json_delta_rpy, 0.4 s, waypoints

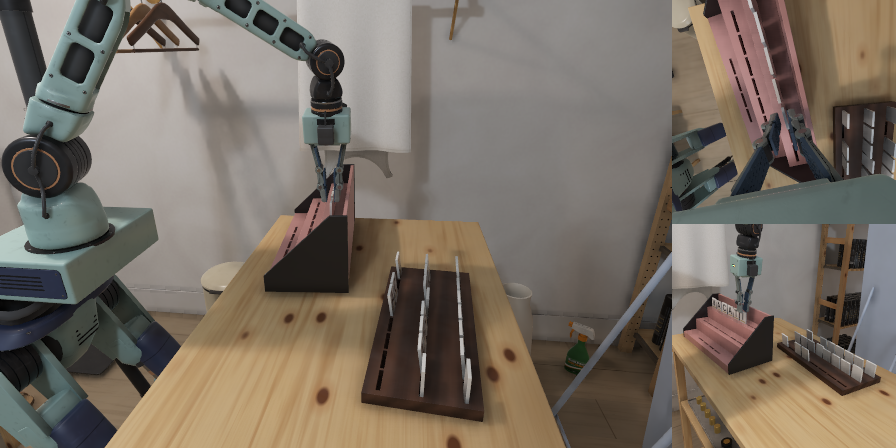R 488 244 184, -1 14 -99, 100 8 0, 15. Base. Camera 647 -647 482, -15 91 -38, 99 15 -3

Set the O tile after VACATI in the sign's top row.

{"arm": {"position": {"x": 20.1, "y": -41.8, "z": 38.3}, "rotation": {"roll": -2.4, "pitch": 1.7, "yaw": -16.6}}}
